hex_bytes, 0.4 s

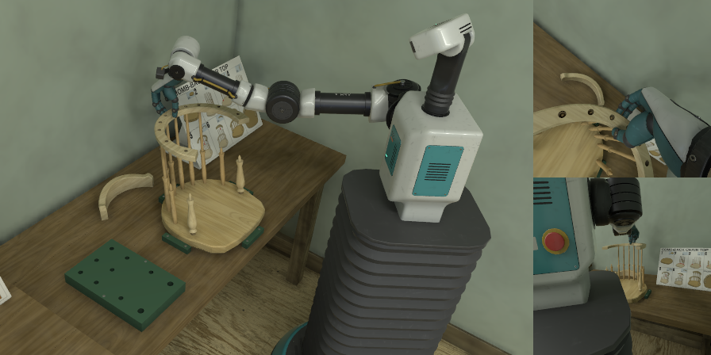R -192 917 1511, 25 96 -10, -83 27 49, 23, tips 15 26 124, 24 64 125, 6 64 125, -10 43 56, -22 41 51. Base. Camera 1244, 7 60 80, 99 -12 0

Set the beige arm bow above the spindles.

8157E78A080284C7EAEA97F179C823802834810802831817800800800800800800800800800
